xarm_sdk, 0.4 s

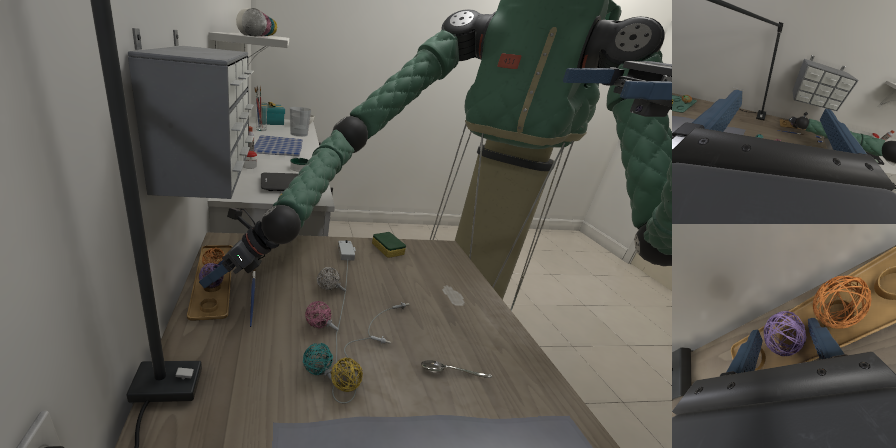R 1068 -319 37, 56 -51 -66, -78 -58 -21, 65. L 803 266 540, 70 -71 -7, -71 -70 5, 110. Camera 1479 322 557, -72 -53 -44, -62 78 10
right.set_servo_cartesian([1068.3, -318.6, 36.7, -161.9, -46.2, -66.8])
right.set_gripper_position(504)
left.set_servo_cartesian([802.5, 265.7, 539.6, 144.3, -84.9, -9.9])
left.set_gripper_position(850)

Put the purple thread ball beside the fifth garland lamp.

right.set_servo_cartesian([1051.7, -302.0, 56.5, -162.0, -46.2, -66.7])
left.set_servo_cartesian([803.0, 266.1, 539.2, 144.7, -85.0, -10.3])
